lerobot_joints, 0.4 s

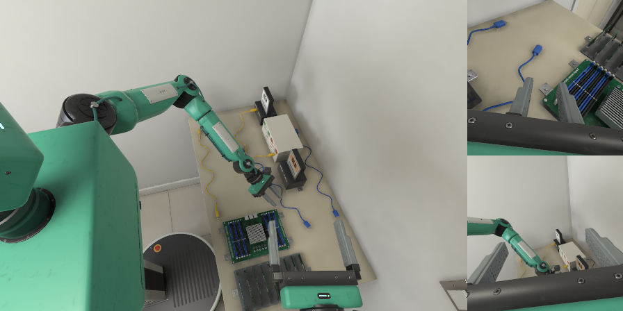R joints 31 29 -4 132 -87 67 -16, 472 -110 595, 25 96 -7, 97 -25 1, 110. L joints 51 44 -97 92 -33 -5 -87, 585 111 86, 51 -69 -52, -80 -60 0, 34. Torso joints 884. Base. Camera 317 -176 1019, 14 50 -85, 96 -26 0
{"right_j1.pos": 30.5, "right_j2.pos": 28.8, "right_j3.pos": -4.1, "right_j4.pos": 132.1, "right_j5.pos": -86.6, "right_j6.pos": 67.3, "right_j7.pos": -16.0, "right_grip.pos": 100, "left_j1.pos": 50.7, "left_j2.pos": 43.8, "left_j3.pos": -97.1, "left_j4.pos": 91.6, "left_j5.pos": -33.4, "left_j6.pos": -5.2, "left_j7.pos": -87.1, "left_grip.pos": 31, "t1.pos": 884.3, "forward.pos": 0.0, "left.pos": 0.0, "turn_left.pos": 0.0}

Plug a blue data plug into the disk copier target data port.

{"right_j1.pos": 30.6, "right_j2.pos": 28.8, "right_j3.pos": -4.1, "right_j4.pos": 132.1, "right_j5.pos": -86.6, "right_j6.pos": 67.3, "right_j7.pos": -15.8, "right_grip.pos": 100, "left_j1.pos": 55.4, "left_j2.pos": 31.3, "left_j3.pos": -98.6, "left_j4.pos": 73.5, "left_j5.pos": -27.6, "left_j6.pos": 9.3, "left_j7.pos": -93.1, "left_grip.pos": 31, "t1.pos": 883.7, "forward.pos": 0.0, "left.pos": 0.0, "turn_left.pos": 0.0}
